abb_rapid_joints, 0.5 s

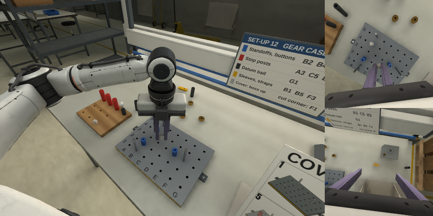R joints 124 64 -91 110 -81 105 -117, 438 -334 309, 28 -9 -95, -31 -95 0, 128. L joints 79 37 -75 109 85 -102 92, 424 143 103, 0 1 -100, 37 -93 -1, 16. Torso joints 375. Base. Camera 148 31 501, 69 27 -67, 37 -93 0
T_ROB_R: MoveAbsJ [124.1,64.0,-91.0,109.9,-81.4,105.2,-116.6], vmax, fine, tool0;
T_ROB_R: g_MoveTo 128.0;
T_ROB_L: MoveAbsJ [79.2,36.9,-74.6,108.8,84.5,-101.5,92.2], vmax, fine, tool0;
T_ROB_L: g_MoveTo 16.2;
Set_torso [375.2];
Set_base [0.0,0.0,0.0];

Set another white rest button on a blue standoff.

T_ROB_R: MoveAbsJ [124.0,64.1,-91.0,109.9,-81.3,105.2,-116.7], vmax, fine, tool0;
T_ROB_L: MoveAbsJ [77.4,28.2,-76.7,105.9,81.1,-99.9,97.5], vmax, fine, tool0;
T_ROB_L: g_MoveTo 0.2;
Set_base [0.1,0.0,0.0];
